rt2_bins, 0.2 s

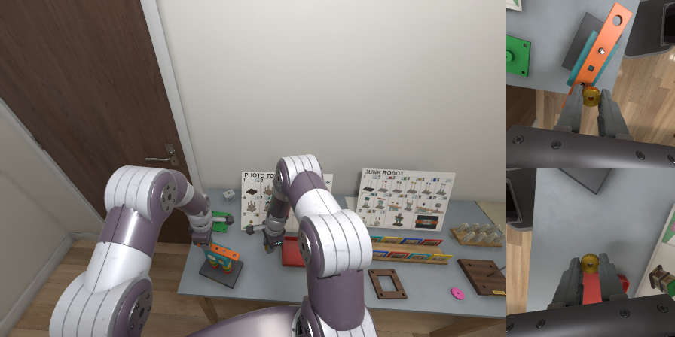R 398 -206 925, -1 10 -99, 100 6 -1, 25. L 433 19 1015, -1 1 -100, -94 35 1, 25. Base. Head -17 43. Camera 22 -26 1742, 70 -21 -69, -29 -96 0

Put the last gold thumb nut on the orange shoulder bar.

0 128 128 128 128 128 128 212 136 125 122 128 128 128 210 128 128 128 128 128
